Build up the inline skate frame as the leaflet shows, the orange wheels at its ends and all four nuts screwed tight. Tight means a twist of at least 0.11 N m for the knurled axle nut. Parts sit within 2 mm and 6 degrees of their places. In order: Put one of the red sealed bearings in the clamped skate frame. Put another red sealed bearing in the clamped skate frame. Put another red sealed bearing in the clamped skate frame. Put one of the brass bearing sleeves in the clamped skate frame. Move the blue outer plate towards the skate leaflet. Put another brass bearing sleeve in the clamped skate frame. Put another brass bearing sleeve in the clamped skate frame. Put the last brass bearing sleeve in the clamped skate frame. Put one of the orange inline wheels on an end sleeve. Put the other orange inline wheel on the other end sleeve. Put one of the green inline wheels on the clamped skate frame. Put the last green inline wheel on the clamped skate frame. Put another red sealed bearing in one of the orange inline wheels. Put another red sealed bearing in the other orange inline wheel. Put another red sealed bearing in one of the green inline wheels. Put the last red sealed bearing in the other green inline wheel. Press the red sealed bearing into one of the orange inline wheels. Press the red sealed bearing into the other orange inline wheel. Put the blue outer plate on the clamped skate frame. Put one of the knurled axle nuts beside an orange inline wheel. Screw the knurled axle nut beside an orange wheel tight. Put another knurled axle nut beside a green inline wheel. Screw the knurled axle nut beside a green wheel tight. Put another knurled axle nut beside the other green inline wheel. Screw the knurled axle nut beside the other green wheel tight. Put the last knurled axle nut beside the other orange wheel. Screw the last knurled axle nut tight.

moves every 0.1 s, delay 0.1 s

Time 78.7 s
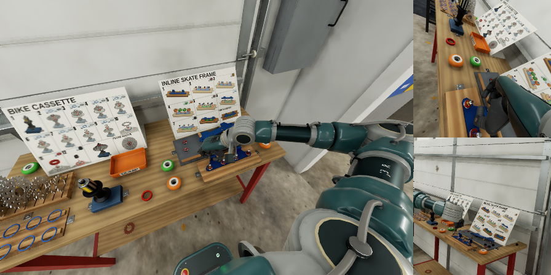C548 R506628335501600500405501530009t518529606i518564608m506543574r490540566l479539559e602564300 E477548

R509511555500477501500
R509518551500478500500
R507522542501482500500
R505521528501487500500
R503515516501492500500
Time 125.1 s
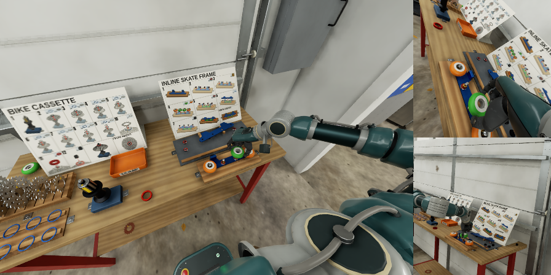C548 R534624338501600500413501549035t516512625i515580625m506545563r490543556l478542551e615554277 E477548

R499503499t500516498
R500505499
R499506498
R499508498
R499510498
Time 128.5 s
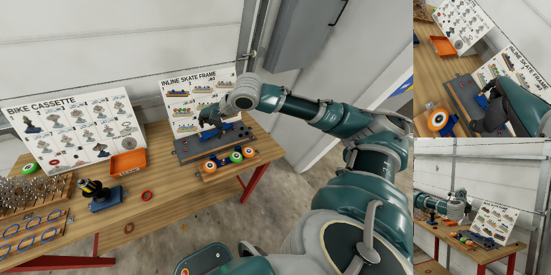C548 R501594343501600500428501570047t515504624i515589625m506543574r490541566l478539560e599561303 E477548

R435473507500517500500
R436485506501515500500
R443495505501512500500
R453502504501509500500
R467506503500506500500e467499509
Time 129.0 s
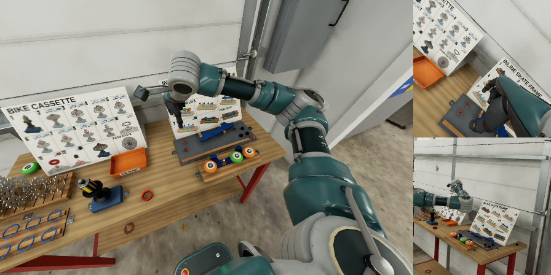C549 R470585348501600500449501586047t515504624i515589625m506543574r490541566l478539560e564559326 E477548

R481509501500504500500
R491507500
R497505498
hold
hold
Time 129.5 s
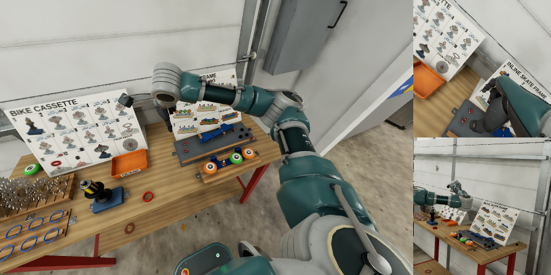C549 R462591349501600500454501589047t515504624i515589625m506543574r490541566l478539560e553562329 E477548

hold
B500502500
B500507500
R499499499 B501514500
B502522500
B502530500
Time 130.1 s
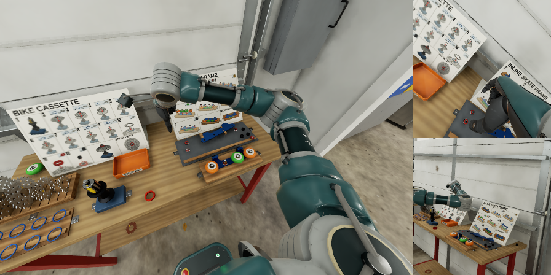C549 R462590349501600500453500589047t515504624i515589625m506543574r490541566l478539560e553562329 E477548

B502538499
B502545499
B503550500
B503555500
B504560500
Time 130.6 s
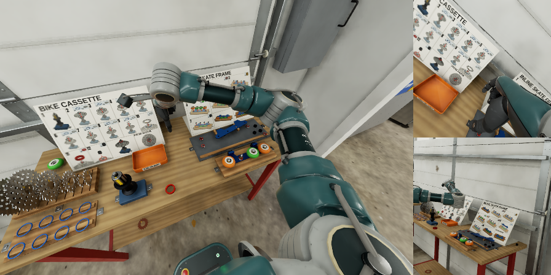C548 R462590349501600500453500588047t515504624i515589625m506543574r490541566l478539560e555562330 E477548

B504565499
B504568499
B504571499
B504573499
B505574499
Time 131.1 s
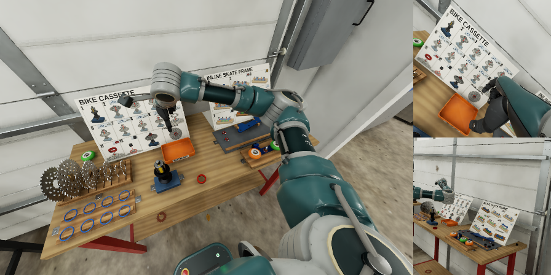C549 R462591349501600500453500588047t515504624i515589625m506543574r490541566l478539560e556562330 E477548

B505574500
B505574500
B504572499
B504570499
B504567499
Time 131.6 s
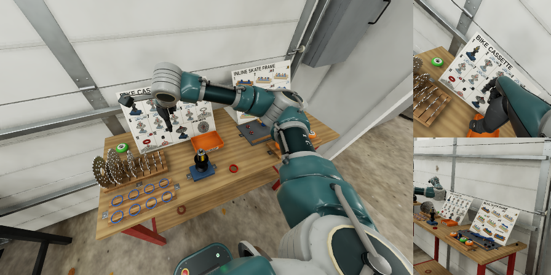C548 R462591349501600500453501589047t515504624i515589625m506543574r490541566l478539560e554562329 E477548

B504563500
B503558500
B503553500
B503548499
B503542499
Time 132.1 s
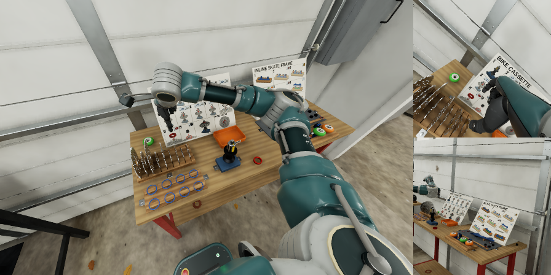C548 R463591349501600500453500589047t515504624i515589625m506543574r490541566l478539560e556562330 E477548

B502535500
B501527500
B501519500
B501512499
hold
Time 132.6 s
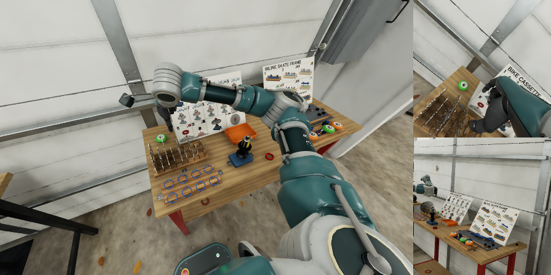C548 R463591349501600500453500589047t515504624i515589625m506543574r490541566l478539560e554562329 E477548

hold
hold
hold
hold
hold
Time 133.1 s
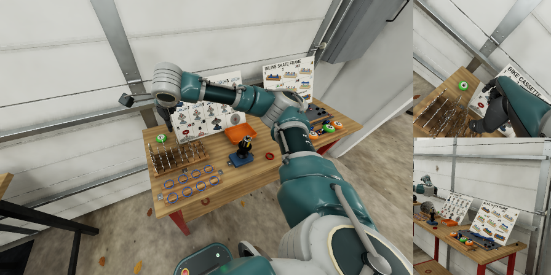C549 R462591349501600500453500588047t515504624i515589625m506543574r490541566l478539560e553562329 E477548

hold
hold
R495502503501503499500
R489506509501506499500
R480514518501511497500
R472523527502515495500
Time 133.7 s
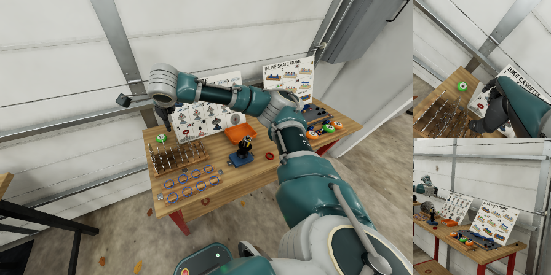C548 R459592352502600501459500591047t515504624i515589625m506543574r490541566l478539560e547563330 E477548

R463533535503519493500
R459540540503521492500
R463545536502520492500e435511491
R471548528502516494500e443512488
R482548517502510497500
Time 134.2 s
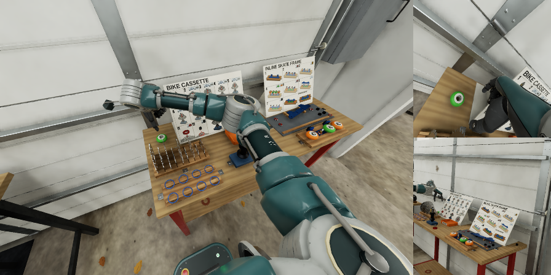C549 R444609369515599500488501599047t515504624i515589625m506543574r490541566l478539560e521567328 E477548

R491545509502505499500
R497539503501502500500
R499532500
R500522499
R500514498
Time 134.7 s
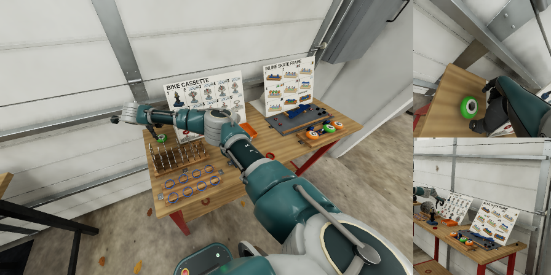C549 R439632375518598500498501600047t515504624i515589625m506543574r490541566l478539560e510577324 E477548

hold
R500502498
hold
hold
R499502499
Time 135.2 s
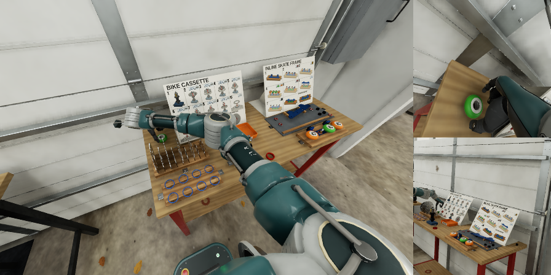C549 R439635374518598500498500600047t515504624i515589625m506543574r490541566l478539560e510578323 E477548

R500506499
R500509498
R500510499
R499509499
R500508498
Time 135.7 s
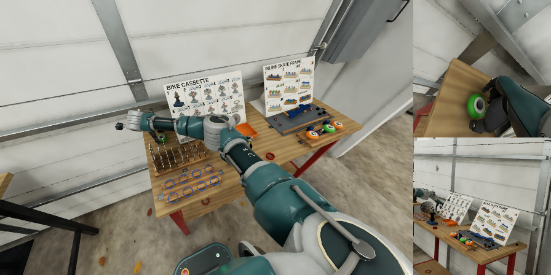C549 R439639375518598500498500600047t515504624i515589625m506543574r490541566l478539560e509579323 E477548

R500506498
R500504499
hold
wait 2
Rt500505500i500495500
hold
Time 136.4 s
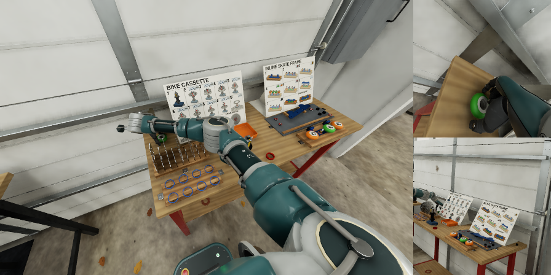C549 R439641375518598500498500600047t515504624i515589625m506543574r490541566l478539560e509581322 E477548

Ri500495500
Rt500504500i500495500
Rt500504500i500495500
Rt500504500i500495500
Rt500499500i500499500
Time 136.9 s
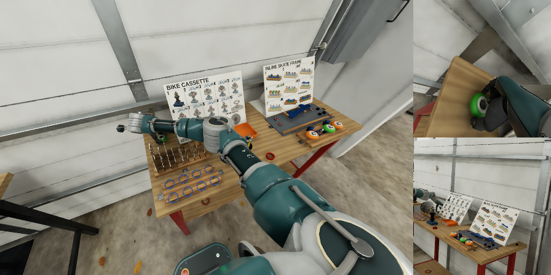C549 R439641375518598500498500600037t515510624i515581626m506543574r490541566l478539560e509581322 E477548

Rt500505500i500494500m500500499r500500499l500500499
Rt500511499i501489499m500500497r500500497l501500497
Rt500515498i501486498
Rt501515499m500500497r500500497l501501497
Rt501516498i501485498m500500497r500500497l501501497
Rm500500497
Rm500500497r500500497l500500498
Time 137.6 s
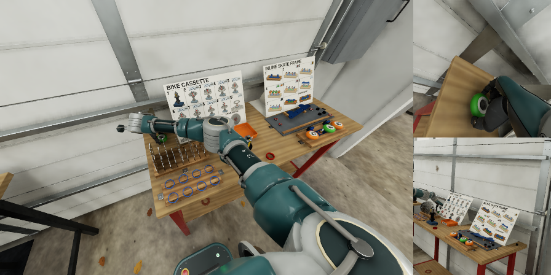C549 R439641375518598500498500600035t515512624i515579625m506543569r490540561l479540555e509581322 E477548

Rm500500497l500500498
R500497499m500500497r500501497l500500498
R500492499
R500482499m500501497r500501498l500501499e499490503
R500471498e501484505
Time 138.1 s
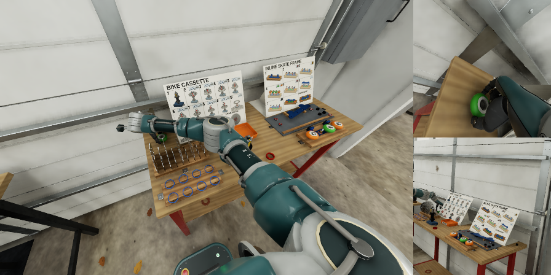C549 R439640375518598500498500600034t515512624i515579625m506543565r490541558l479540552e509580322 E477548

R500461498e502480506
R500456497m500501499r500501499l500501499e501478506
R504453493
R511452485500499499500
R520452476500498499500
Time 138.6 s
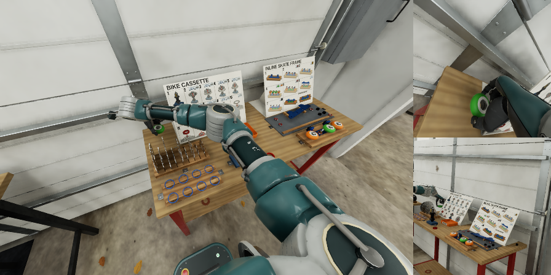C549 R441618373518598500498500600035t515512624i515579625m506545562r490542556l478542551e514568327 E477548

R528452466500497500500
R534453459500497500500e538482508
R537454455500496499500e539468507
R534461457499497499500
R529474464499497499500e529461500
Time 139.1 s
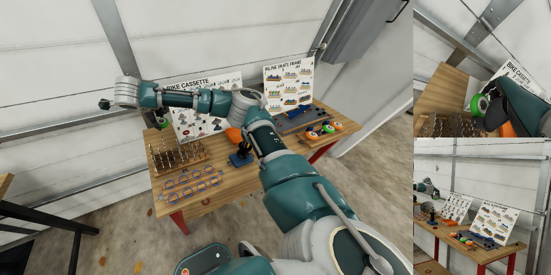C549 R456594354518598503492499600035t515512624i515579625m506545562r490542556l478542551e533556331 E477548

R520487475e522463498
R512498485e513478498
R504504492e504494499
R501503497
hold
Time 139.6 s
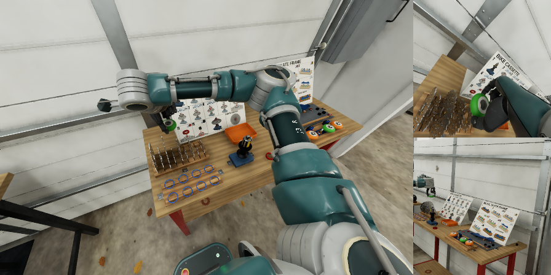C548 R464590345518598502490499599035t515512624i515579625m506545562r490542556l478542551e539546330 E477548

hold
R499499498
B500499500
B500495500
B499490500
B499485500
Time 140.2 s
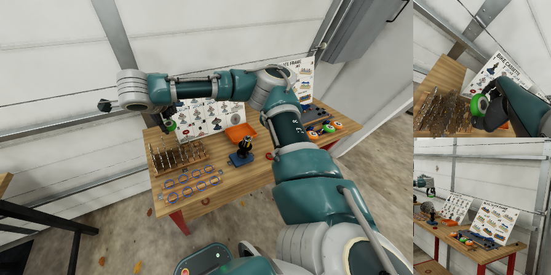C548 R464590345518598502490500600035t515512624i515579625m506545562r490542556l478542551e541546330 E477548

B498480500
B498476500
B498471500
B498467500
B497462500
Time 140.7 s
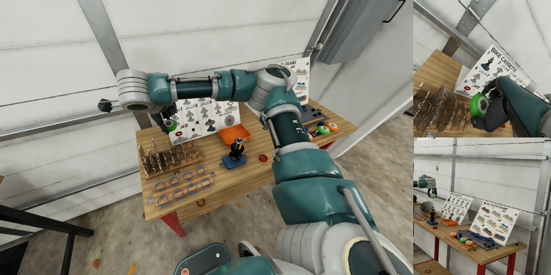C548 R464590345518598502490500600035t515512624i515579625m506545562r490542556l478542551e540546330 E477548

B496458500
B496455500
B496452500
B496449499
B496446500
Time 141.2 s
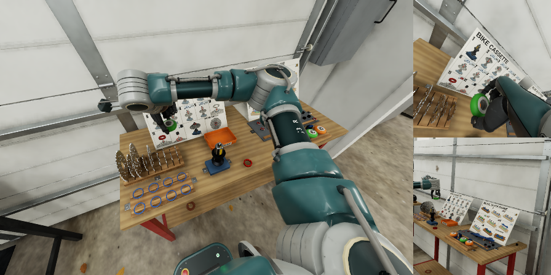C548 R464590345518598502490500600035t515512624i515579625m506545562r490542556l478542551e540546330 E477548

B496444500
B495443500
B495441500
B495440500
B495439500
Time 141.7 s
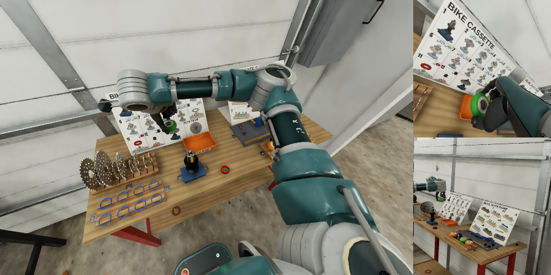C548 R464590345518598502490500600035t515512624i515579625m506545562r490542556l478542551e542546331 E477548

B495440500
B495440500
B495440500
B495441500
B496443500
